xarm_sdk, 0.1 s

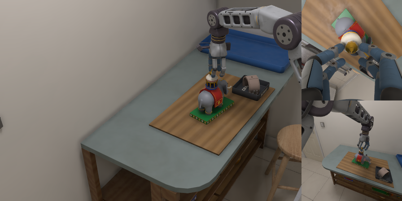R 887 -255 227, 1 0 -100, 63 -78 1, 30, tips 18 -23 147, 18 23 147, -18 23 147, -18 -23 146. Base. Camera 244 1106 1131, 49 -66 -58, -82 -57 -5
arm.set_servo_cartesian([886.5, -254.8, 226.9, 179.6, -0.2, 39.1])
arm.set_gripper_position(203)
arm.move_thumb(18.5, -22.9, 146.8)
arm.move_index(18.4, 23.2, 146.8)
arm.move_middle(-18.4, 22.7, 146.7)
arm.move_ring(-18.4, -22.8, 146.4)
base.move(0.0, 0.0, 0.0)

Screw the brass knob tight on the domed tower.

arm.set_servo_cartesian([893.5, -259.1, 225.9, 179.6, -0.2, 67.6])
arm.move_thumb(18.5, -23.3, 146.8)
arm.move_index(18.4, 23.0, 146.8)
arm.move_middle(-18.4, 22.6, 146.9)
arm.move_ring(-18.4, -23.1, 146.3)
base.move(0.0, 0.2, 0.0)
